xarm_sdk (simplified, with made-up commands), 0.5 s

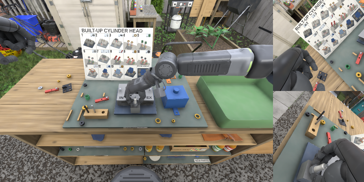R 380 5 89, 0 -1 -100, 13 99 -1, 14, tips 15 32 124, 25 61 126, 5 60 124, -10 40 58, -21 40 53. L 366 332 321, -1 1 -100, -97 26 1, 17, tips 17 -24 106, 17 -70 108, 6 -44 74, -10 -40 66, -22 -39 59. Base. Head 0 45. Camera 70 -1 496, 68 0 -73, 0 -100 0
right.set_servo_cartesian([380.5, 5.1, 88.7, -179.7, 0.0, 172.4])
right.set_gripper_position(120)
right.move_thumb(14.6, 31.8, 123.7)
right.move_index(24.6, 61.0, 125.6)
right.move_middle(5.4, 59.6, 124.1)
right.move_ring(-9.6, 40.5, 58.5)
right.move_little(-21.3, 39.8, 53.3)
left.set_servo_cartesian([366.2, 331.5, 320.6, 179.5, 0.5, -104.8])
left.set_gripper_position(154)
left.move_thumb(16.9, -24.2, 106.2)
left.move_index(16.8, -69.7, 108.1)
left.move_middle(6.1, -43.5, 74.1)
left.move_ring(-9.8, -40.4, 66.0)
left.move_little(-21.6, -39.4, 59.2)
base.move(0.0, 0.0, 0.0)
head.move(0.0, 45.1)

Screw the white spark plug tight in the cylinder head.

right.set_servo_cartesian([380.7, 5.7, 88.5, -180.0, 0.4, 138.0])
right.set_gripper_position(0)
right.move_thumb(16.8, 44.9, 119.6)
right.move_index(22.7, 52.2, 122.6)
right.move_middle(6.1, 54.9, 122.3)
right.move_ring(-10.6, 42.0, 56.6)
right.move_little(-21.6, 41.8, 51.2)
left.set_servo_cartesian([366.6, 332.5, 319.8, 179.5, 0.4, -104.8])
left.set_gripper_position(155)
left.move_thumb(16.9, -24.1, 106.3)
left.move_index(16.5, -69.7, 108.1)
left.move_middle(6.1, -43.7, 73.9)
left.move_ring(-9.8, -40.5, 65.8)
left.move_little(-21.4, -39.4, 59.2)
base.move(-0.1, -0.1, 0.0)
